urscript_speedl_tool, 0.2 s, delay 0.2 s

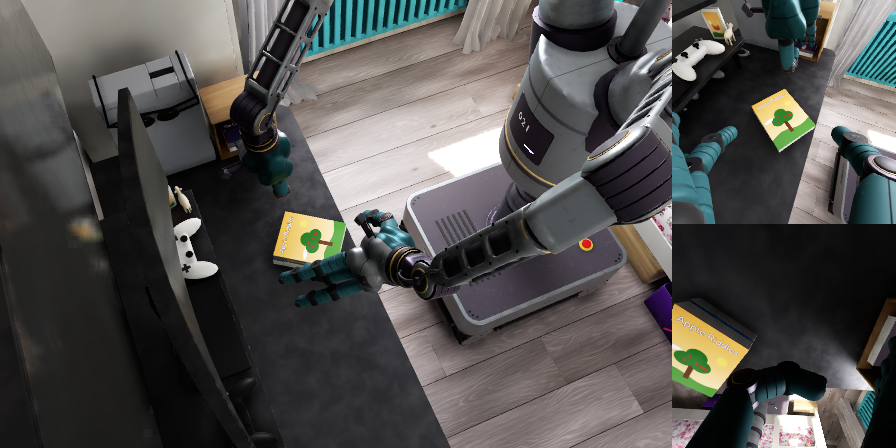R -131 1525 865, 10 99 3, -45 2 89, 102, tips 0 34 167, 37 164 206, 0 164 206, -37 164 206. L 33 1419 655, -51 68 52, 71 0 70, 165, tips 0 98 232, 37 -164 206, 0 -95 235, -37 -164 206. Camera 1602, 1 90 44, 100 -2 0

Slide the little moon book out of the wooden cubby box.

speedl(in_tool([0.002, 0.017, 0.016, -0.03, -0.02, -0.02]), a=5) # right
rq_move(125) # right
set_thumb([0.000, 0.000, 0.000]) # right
set_index([0.000, 0.000, 0.000]) # right
set_middle([0.000, 0.000, 0.000]) # right
set_ring([0.000, 0.000, 0.000]) # right
speedl(in_tool([0.002, 0.001, 0.002, 0.00, 0.00, 0.00]), a=5) # left
rq_move(46) # left
set_thumb([0.000, 0.000, 0.000]) # left
set_index([0.000, 0.000, 0.000]) # left
set_middle([0.000, 0.000, 0.000]) # left
set_ring([0.000, 0.000, 0.000]) # left
